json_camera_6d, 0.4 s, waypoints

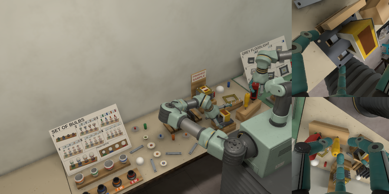R 676 -31 1653, 11 77 63, -89 36 -28, 38, tips 0 -27 146, 23 13 146, -23 14 146. L 455 138 1722, 55 49 68, 71 -70 -7, 137, tips 0 112 126, 53 -24 148, -53 -24 148. Base. Camera 1344, -12 -77 -63
{"right": {"position": [0.676, -0.031, 1.653], "rotation": [0.440, 0.528, -0.727, -0.891, 0.359, -0.278], "gripper": 0.038, "thumb": [0.000, -0.027, 0.146], "index": [0.023, 0.013, 0.146], "middle": [-0.023, 0.014, 0.146]}, "left": {"position": [0.455, 0.138, 1.722], "rotation": [-0.442, -0.520, 0.731, 0.710, -0.701, -0.069], "gripper": 0.137, "thumb": [0.000, 0.112, 0.126], "index": [0.053, -0.024, 0.148], "middle": [-0.053, -0.024, 0.148]}, "base": [0.000, 0.000, 0.000]}

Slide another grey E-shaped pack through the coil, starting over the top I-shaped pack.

{"right": {"position": [0.676, -0.031, 1.653], "rotation": [0.440, 0.528, -0.727, -0.891, 0.359, -0.278], "gripper": 0.037, "thumb": [0.000, -0.027, 0.146], "index": [0.023, 0.013, 0.146], "middle": [-0.023, 0.014, 0.146]}, "left": {"position": [0.465, 0.134, 1.725], "rotation": [-0.441, -0.519, 0.732, 0.710, -0.701, -0.069], "gripper": 0.122, "thumb": [0.000, 0.112, 0.126], "index": [0.032, -0.021, 0.148], "middle": [-0.032, -0.021, 0.147]}, "base": [0.000, 0.000, 0.000]}
